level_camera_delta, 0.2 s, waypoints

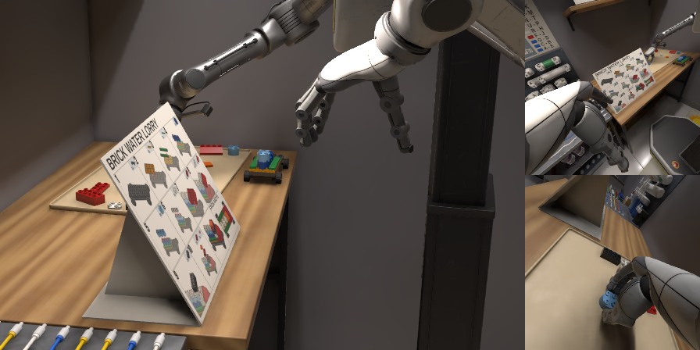R -233 552 1706, 0 100 0, -45 0 -89, 38, tips 14 24 134, 26 77 136, 7 78 135, -11 44 71. L 128 233 929, 15 94 30, 90 0 -44, 104, tips 9 10 133, 25 -112 135, 6 -113 135, -11 -113 131. Base. Camera 578, 1 30 95, 100 -2 0

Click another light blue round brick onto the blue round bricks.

R501501500500500500492t501504500i500493500m500495500r500500499 L500500500i500500500 B500500500
